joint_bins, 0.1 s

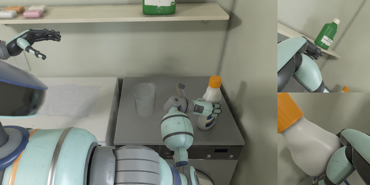R joints 25 25 -6 87 -42 -87 144, 608 -555 125, 74 -54 -40, -58 -81 0, 55, tips 15 14 124, 21 85 125, 4 83 125, -12 82 121. L joints 47 25 -6 119 80 -66 58, 501 77 474, -11 -96 -24, -93 19 -32, 96, tips 15 10 124, 21 -103 125, 4 -104 125, -13 -104 122. Torso joints 449. Camera -193 -255 775, 81 4 -59, 3 -100 -3

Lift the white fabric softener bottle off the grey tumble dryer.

124 130 129 138 133 130 124 108 128 128 128 128 128 128 128 128 128 128 128 128 128 128 128 128 128 128 128 216 128 125 128 128 130 128 128 131 128 128 131 128 128
